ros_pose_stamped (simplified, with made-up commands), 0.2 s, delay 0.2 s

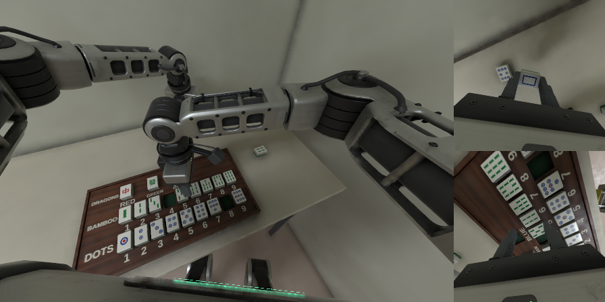R 308 128 71, 0 2 -100, -99 -14 0, 56. L 595 191 76, 18 -2 -98, -15 -99 0, 39. Base. Head 5 50. Camera 117 7 441, 64 5 -77, 9 -100 0
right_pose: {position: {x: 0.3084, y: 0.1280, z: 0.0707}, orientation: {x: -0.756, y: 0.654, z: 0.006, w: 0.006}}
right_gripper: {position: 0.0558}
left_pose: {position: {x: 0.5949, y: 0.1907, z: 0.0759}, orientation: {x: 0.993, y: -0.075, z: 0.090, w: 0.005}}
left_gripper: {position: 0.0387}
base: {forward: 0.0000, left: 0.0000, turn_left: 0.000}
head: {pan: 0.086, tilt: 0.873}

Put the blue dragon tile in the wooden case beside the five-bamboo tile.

right_pose: {position: {x: 0.3535, y: 0.0734, z: 0.0733}, orientation: {x: -0.647, y: 0.762, z: 0.011, w: 0.013}}
left_pose: {position: {x: 0.5319, y: 0.1884, z: 0.0802}, orientation: {x: 0.978, y: -0.189, z: 0.086, w: 0.015}}
left_gripper: {position: 0.0298}
head: {pan: 0.085, tilt: 0.871}
